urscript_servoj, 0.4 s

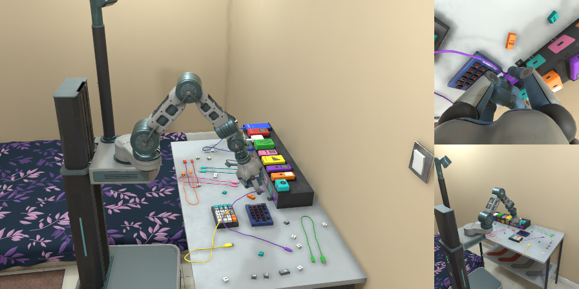R joints 60 -58 32 116 -4 8 -9, 599 -134 79, 40 6 -92, 91 14 40, 0, tips 0 21 128, 16 0 162, 0 -19 96, -13 0 161. Torso joints 589. Base. Camera 322 -1707 1115, 6 89 -46, 100 -6 2
servoj([1.0451, -1.0171, 0.5615, 2.0246, -0.0681, 0.1475, -0.1548])
rq_move(255)
set_thumb([0.000, 0.021, 0.128])
set_index([0.016, 0.000, 0.162])
set_middle([0.000, -0.019, 0.096])
set_ring([-0.013, 0.000, 0.161])
set_torso([0.589])
set_base([0.000, 0.000, 0.0000])

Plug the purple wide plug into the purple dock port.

servoj([1.0359, -0.9657, 0.6784, 1.9509, -0.0962, 0.1142, -0.2250])
set_thumb([0.000, 0.027, 0.122])
set_index([0.000, 0.000, 0.155])
set_middle([0.000, -0.023, 0.098])
set_ring([0.002, 0.000, 0.153])
